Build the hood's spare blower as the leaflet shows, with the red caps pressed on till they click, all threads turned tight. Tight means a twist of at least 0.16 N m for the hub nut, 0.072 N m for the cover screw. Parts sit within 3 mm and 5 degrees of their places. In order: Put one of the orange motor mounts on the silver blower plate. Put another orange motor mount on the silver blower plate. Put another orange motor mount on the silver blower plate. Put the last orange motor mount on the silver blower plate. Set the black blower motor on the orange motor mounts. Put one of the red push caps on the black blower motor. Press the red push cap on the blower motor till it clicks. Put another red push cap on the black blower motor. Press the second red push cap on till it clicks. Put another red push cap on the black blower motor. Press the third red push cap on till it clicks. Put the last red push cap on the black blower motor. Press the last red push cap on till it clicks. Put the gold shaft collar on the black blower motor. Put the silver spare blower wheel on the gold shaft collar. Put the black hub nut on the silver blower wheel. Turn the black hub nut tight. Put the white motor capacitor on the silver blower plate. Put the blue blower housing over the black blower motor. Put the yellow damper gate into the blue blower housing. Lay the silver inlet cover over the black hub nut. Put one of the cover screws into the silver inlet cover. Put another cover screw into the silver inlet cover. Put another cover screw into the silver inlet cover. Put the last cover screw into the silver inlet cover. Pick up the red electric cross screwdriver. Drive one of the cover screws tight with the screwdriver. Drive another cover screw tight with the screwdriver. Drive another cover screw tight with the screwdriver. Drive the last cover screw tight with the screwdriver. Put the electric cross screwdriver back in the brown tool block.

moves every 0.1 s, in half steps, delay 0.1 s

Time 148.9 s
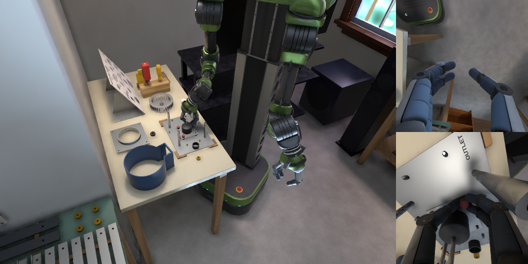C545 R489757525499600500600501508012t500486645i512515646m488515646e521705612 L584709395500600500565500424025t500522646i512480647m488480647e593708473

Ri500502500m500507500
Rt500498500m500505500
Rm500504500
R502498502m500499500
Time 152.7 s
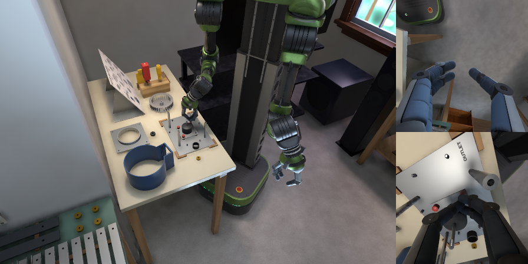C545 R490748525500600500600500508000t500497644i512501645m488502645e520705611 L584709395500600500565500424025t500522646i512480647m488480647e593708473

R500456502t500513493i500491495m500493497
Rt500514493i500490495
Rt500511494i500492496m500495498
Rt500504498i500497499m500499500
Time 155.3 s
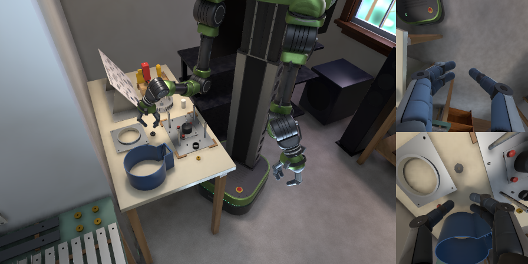C545 R437732492501600501600499508028t500477646i512522647m488522647e504713558 L584709395500600500565500424025t500522646i512480647m488480647e593708473

R391502408
R398510415
R418536432
R443566453
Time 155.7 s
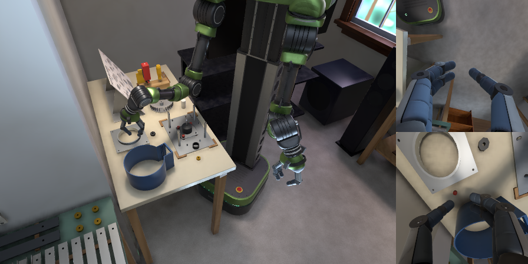C545 R419732478501600501600499508028t500477646i512522647m488522647e491707543 L584709395500600500565500424025t500522646i512480647m488480647e593708473

R468594474
R487606490
R498594498
R502572502
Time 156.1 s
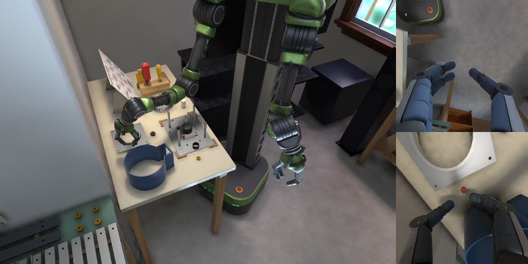C545 R414746473501600501600499508028t500477646i512522647m488522647e487704539 L584709395500600500565500424025t500522646i512480647m488480647e593708473

R502544502
hold
hold
hold
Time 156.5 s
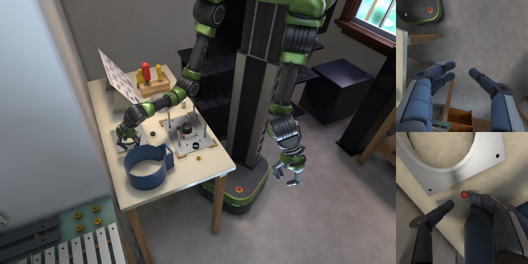C545 R414753473500600500600500508028t500477646i512522647m488522647e488705540 L584709395500600500565500424025t500522646i512480647m488480647e593708473

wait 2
R500512502
R502526502
R503542504
R503550504
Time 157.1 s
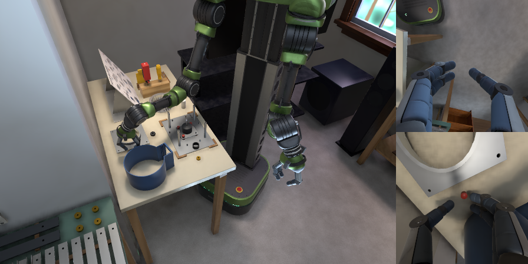C545 R414754473500600500600500508028t500477646i512522647m488522647e488705540 L584709395500600500565500424025t500522646i512480647m488480647e593708473

R503550504
R502542502
R502528502
hold
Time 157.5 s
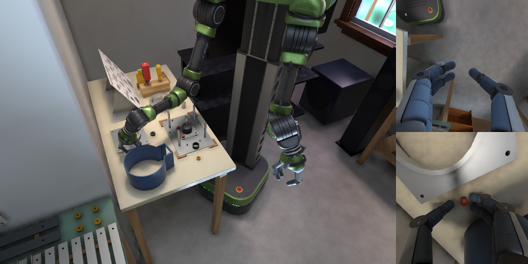C545 R414762473500600500600500508028t500477646i512522647m488522647e488705540 L584709395500600500565500424025t500522646i512480647m488480647e593708473

hold
hold
hold
Rt500505500i500495500m500495500
hold
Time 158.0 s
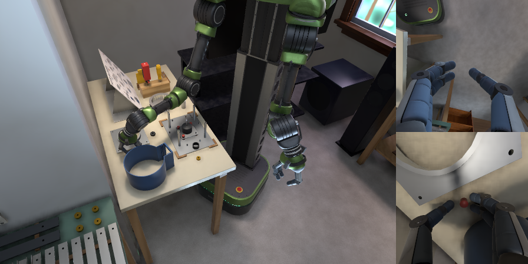C545 R414762473500600500600500508028t500477645i512522647m488522646e488705540 L584709395500600500565500424025t500522646i512480647m488480647e593708473

Ri500495500
Rt500505500i500495500m500495500
Rt500505500i500495500m500495500
Rt500505500i500495500m500495500
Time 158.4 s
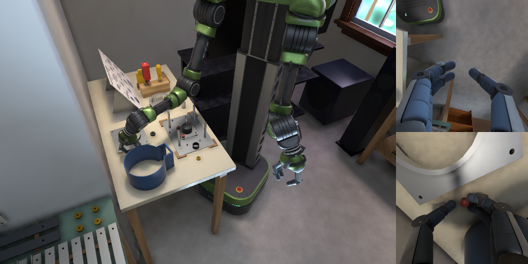C545 R414762473499600500600501508019t500481645i512517647m488517646e488705540 L584709395500600500565500424025t500522646i512480647m488480647e593708473

Rt500505500i500495500m500495500
Rt500505500i500495500m500495500
Rt500505500i500495500m500495500
Rt500501500i500495500m500495500
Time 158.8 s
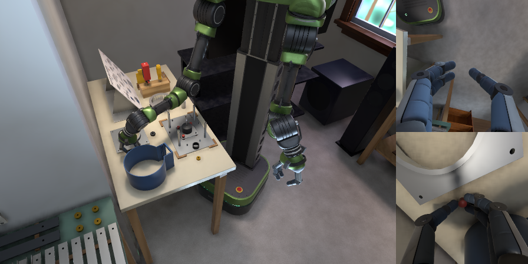C545 R414762473499600500600501508010t500485646i512512647m488511647e488705540 L584709395500600500565500424025t500522646i512480647m488480647e593708473

Rt500503499i500498499m500499499
Rt500506497i500497498m500497498
R503510504t500510496i500495497m500495497
Rt500510496
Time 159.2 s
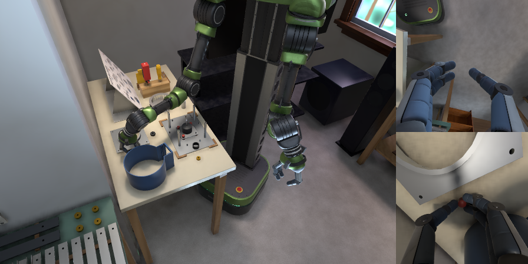C545 R414762473499600500600501508007t500485646i512510647m488509647e488705540 L584709395500600500565500424025t500522646i512480647m488480647e593708473

Ri500494498
Rt500508497
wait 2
R503494504
R503480504
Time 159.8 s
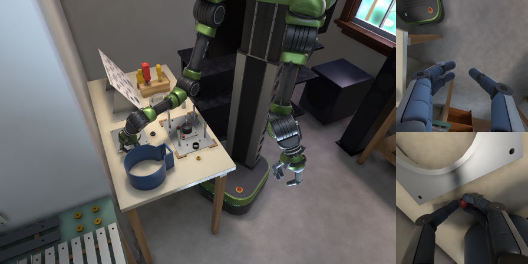C545 R414762473500600500600500508006t500487645i512510646m488509646e488705540 L584709395500600500565500424025t500522646i512480647m488480647e593708473

R507458505
R513434506500498500500
R536414515500492500500
R560400524500486500500
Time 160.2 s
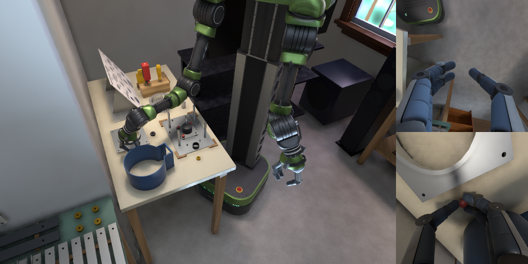C545 R415758473500600500600500508006t500487645i512510646m488509646e489706541 L584709395500600500565500424025t500522646i512480647m488480647e593708473

R581394533500480500500
R594398542500476500500
R609412548500474498500
R620428552500472498500
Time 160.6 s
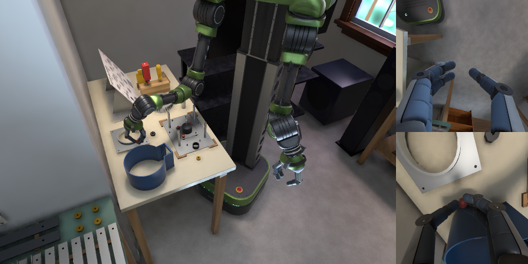C545 R425741477499600500599501516006t500487645i512510646m488509646e495709546 L584709395500600500565500424025t500522646i512480647m488480647e593708473

R631452555502470498500
R637472558502466500500
R639490560502466500500
R641498560500466498500
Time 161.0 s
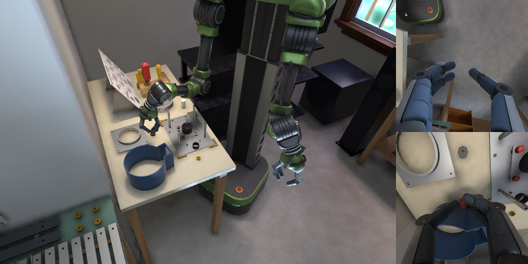C545 R444732485499600500595501532006t500487645i512510646m488509646e505713557 L584709395500600500565500424025t500522646i512480647m488480647e593708473

R641502560500466498500
R641502560500466498500
R642504562500466498500
R642504562502466498500
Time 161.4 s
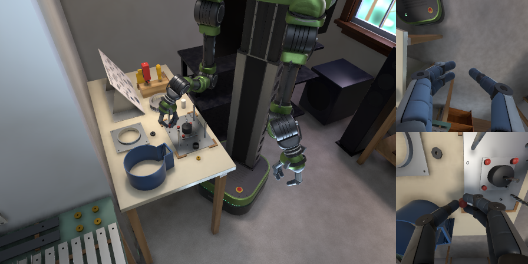C545 R467731494499600500587501549006t500487645i512510646m488509646e516714574 L584709395500600500565500424025t500522646i512480647m488480647e593708473

R637506560502466498500
R629514555500468498500t500507498i500493497m500494498
R603540545500474498500
R573570531500482498500
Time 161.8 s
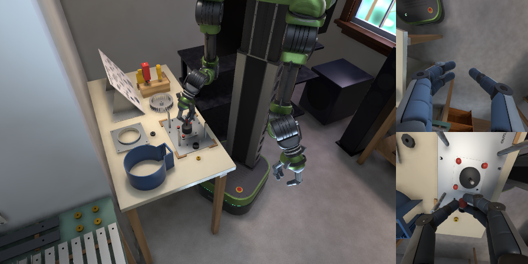C545 R488732504499600500577501564006t500487645i512510646m488509646e519712592 L584709395500600500565500424025t500522646i512480647m488480647e593708473

R541598519
R519610509
R507596505
R502574502
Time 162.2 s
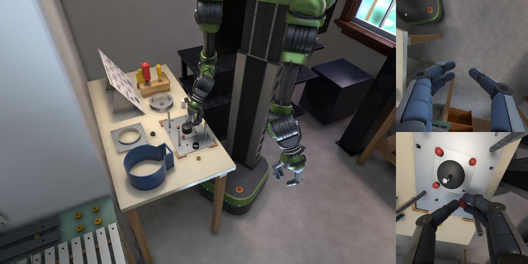C545 R497744507500600500572500570006t500487645i512510646m488509646e517708603 L584709395500600500565500424025t500522646i512480647m488480647e593708473

R500544502
hold
hold
hold
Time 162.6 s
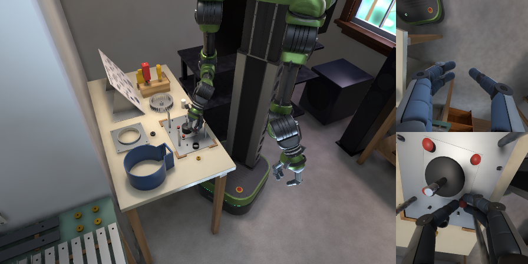C545 R498753507500600500572500570006t500487645i512510646m488509646e517708605 L584709395500600500565500424025t500522646i512480647m488480647e593708473

hold
R502504502502500500500
R502506502504500497500
R502508500508500497500
R502508500508500497500
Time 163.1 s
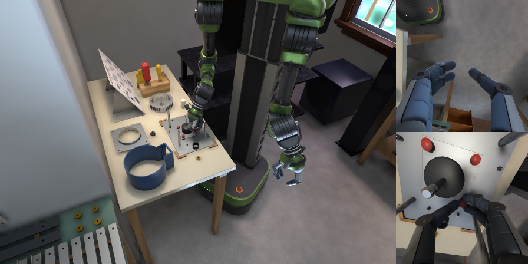C545 R498754507500600501572499570006t500487645i512510646m488509646e517708605 L584709395500600500565500424025t500522646i512480647m488480647e593708473

R502506502506500497500
R502506502
R502506502
R500508502
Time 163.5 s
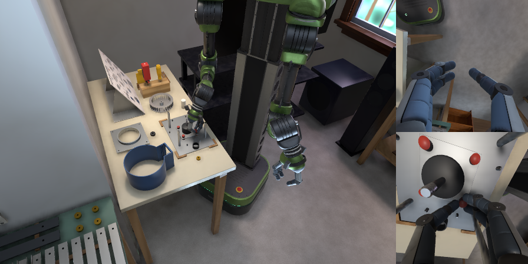C545 R498754507502600504572496570006t500487645i512510646m488509646e517709603 L584709395500600500565500424025t500522646i512480647m488480647e593708473

R500510502
R500514502
R500516502
R500516502
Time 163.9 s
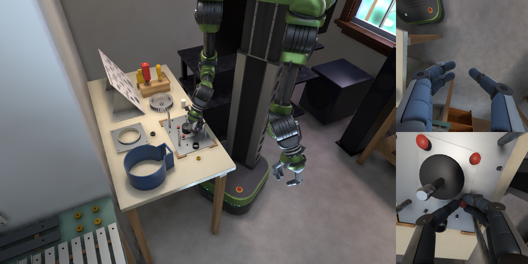C545 R498756507502600504572495570006t500487645i512510646m488509646e518709603 L584709395500600500565500424025t500522646i512480647m488480647e593708473

R500512502
hold
hold
Rt500505498i500495498m500495498
Rt500502499i500498499m500498499
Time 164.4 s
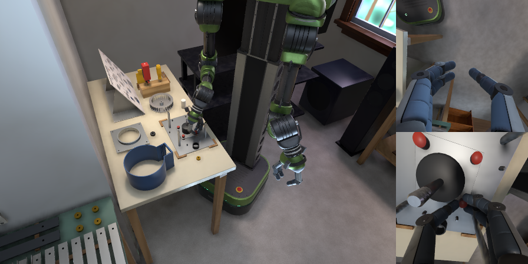C545 R498757507502600504572496570006t500487645i512510646m488509646e518709603 L584709395500600500565500424025t500522646i512480647m488480647e593708473

Rt500499500i500501500m500501500
Rt500498500i500502500m500502500
Rt500497500i500503500m500503500
Rt500495500i500504500m500504500
Rt500492501i500508500m500509500
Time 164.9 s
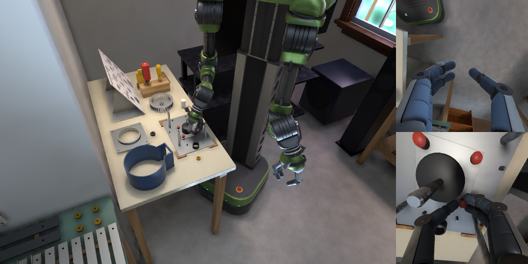C545 R498757507502600504572496570010t500485645i512513646m488512646e518709603 L584709395500600500565500424025t500522646i512480647m488480647e593708473

Rt500492501i500506500m500507500
Rt500492501
Rt500493501m500501500
hold
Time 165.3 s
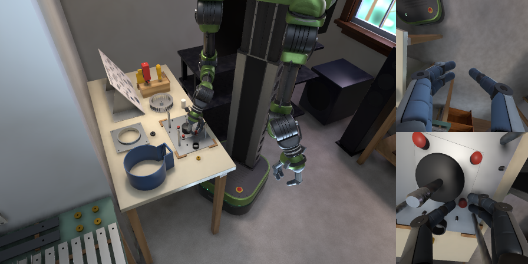C545 R498757507502600504572496570023t500479645i512519646m488519646e518708603 L584709395500600500565500424025t500522646i512480647m488480647e593708473

R500496502
R500488502
R500480502t500497501
R500476500t500503500
R500480500t500505500
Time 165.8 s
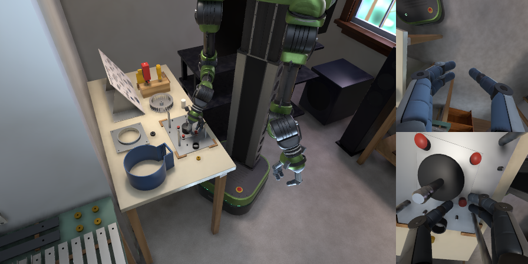C545 R498756508502600504572495570028t500474646i512519646m488519646e518709603 L584709395500600500565500424025t500522646i512480647m488480647e593708473

hold
hold
hold
hold
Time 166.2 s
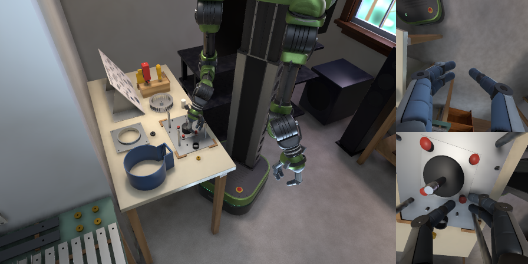C545 R498753507502600504572495570023t500479646i512519646m488519646e518709603 L584709395500600500565500424025t500522646i512480647m488480647e593708473

Rt500505500i500495500m500496500
hold
Rt500505500m500496500
Rt500505500i500495500m500496500
Rt500505500i500495500m500496500
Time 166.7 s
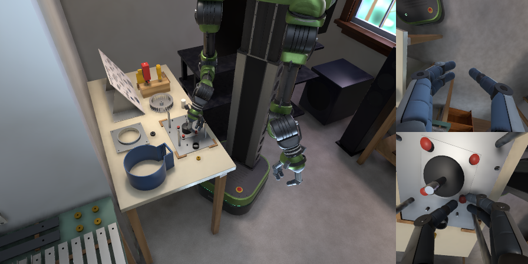C545 R498753507502600504572495570014t500484646i512515646m488515646e518709603 L584709395500600500565500424025t500522646i512480647m488480647e593708473

Rt500505500i500495500m500496500
Rt500505500i500495500m500495500
Rt500505500i500495500m500495500
Rt500505500i500495500m500495500
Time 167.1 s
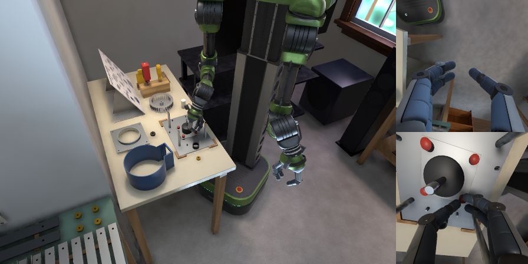C545 R498753507502600504572495570003t500490646i512509647m488511646e518709603 L584709395500600500565500424025t500522646i512480647m488480647e593708473

Ri500496500m500495500
R503502504498500500500t500503498i500498499m500498499
R503504504494500503500t500508497i500494498m500495498
R503508504492500503500t500512494i500490496m500491496
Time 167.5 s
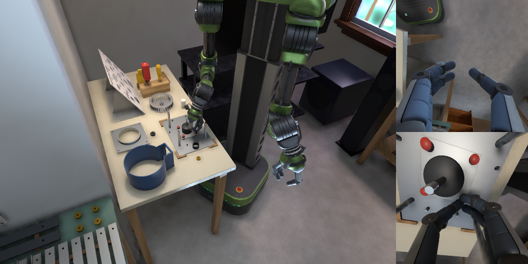C545 R498753507502600504572496570000t500494646i512505647m488506646e518709603 L584709395500600500565500424025t500522646i512480647m488480647e593708473

R503512504493500505500t500512494i500490496m500491496
R501518504494500503500t500505498i500495498m500496499
R501526504t500501500i500499499m500499500
R501532504m500499500
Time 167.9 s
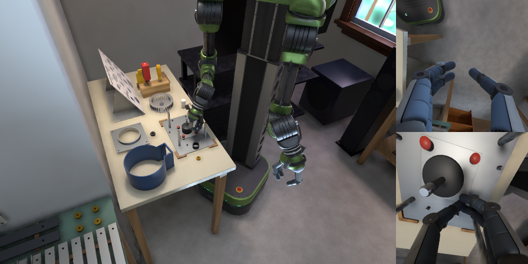C545 R498754507500600500572500570000t500497644i512503646m488504646e517708605 L584709395500600500565500424025t500522646i512480647m488480647e593708473

R503536506t500505498i500498499m500498499
R503536506
hold
R503528506
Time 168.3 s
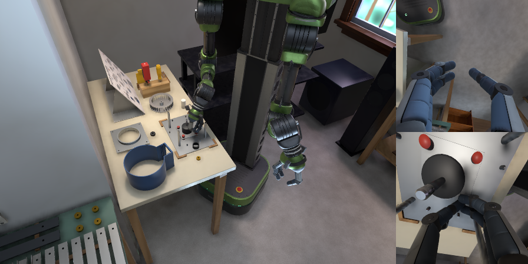C545 R498755507499600499572501570000t500495645i512502644m488503644e517707606 L584709395500600500565500424025t500522646i512480647m488480647e593708473

R503516506
R503496506
R503468506
R503442506
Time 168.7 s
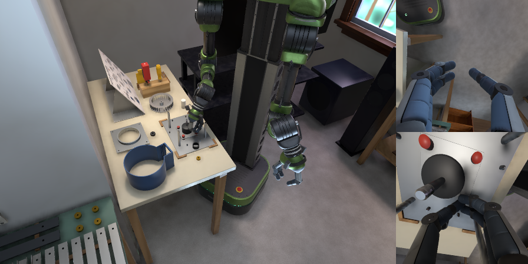C545 R498755507499600499572501570000t500495645i512502644m488503645e517708606 L584709395500600500565500424025t500522646i512480647m488480647e593708473

R503420506t500505498
R503420504i500496499m500497499
R501434504t500505498
R500456502t500506497i500495498m500496498
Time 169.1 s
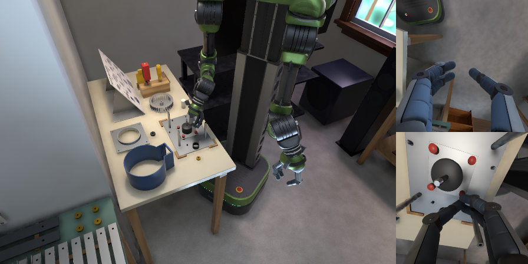C545 R498745508500600500572500570000t500497645i512504646m488504646e517708604 L584709395500600500565500424025t500522646i512480647m488480647e593708473

hold
hold
Rt500505498i500496498m500497499
Rt500501500i500499500m500499500
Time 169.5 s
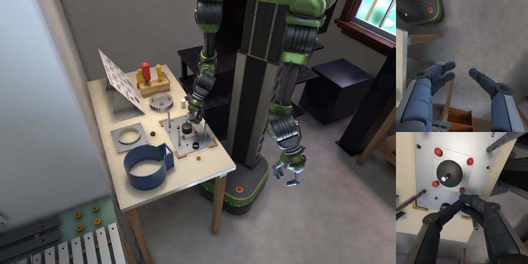C545 R498739508500600500572500570000t500497644i512504646m488504646e517709603 L584709395500600500565500424025t500522646i512480647m488480647e593708473

Rm500499500
Rt500500499i500499500m500501500
Rt500500499i500499499m500499500
Rt500501499
Rt500503499i500498499
Rm500499499
R500496502t500501500i500500499m500501500
R500484502t500491501i500508501m500509501
R501468496t500481501i500518501m500517501
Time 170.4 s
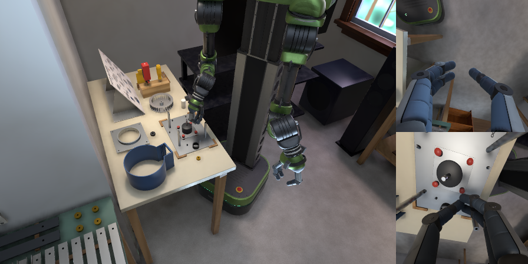C545 R498739508500600500572500570000t500496645i512504646m488505646e517709603 L584709395500600500565500424025t500522646i512480647m488480647e593708473

R502452484t500479500i500519500m500518500
R505446459t500486500i500514500
R506446427
R506460398
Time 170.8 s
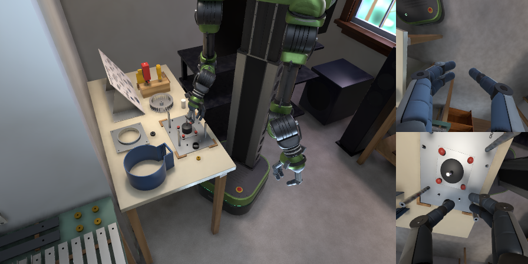C545 R498732506500600500572500570029t500476645i512522646m488522647e516710598 L584709395500600500565500424025t500522646i512480647m488480647e593708473

R508480378
R507510374
R508542380
R507568390
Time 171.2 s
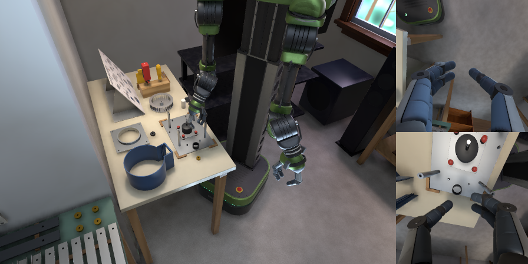C545 R499728488500600500572500570034t500474645i512525647m488525646e515714576 L584709395500600500565500424025t500522646i512480647m488480647e593708473

R506588398
R506596412
R505598429
R503588451
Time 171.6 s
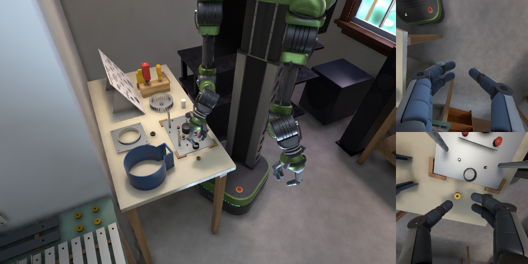C545 R500740471500600501572499570034t500474645i512525647m488525646e514714564 L584709395500600500565500424025t500522646i512480647m488480647e593708473

R502570473
R501548490
hold
R500514502
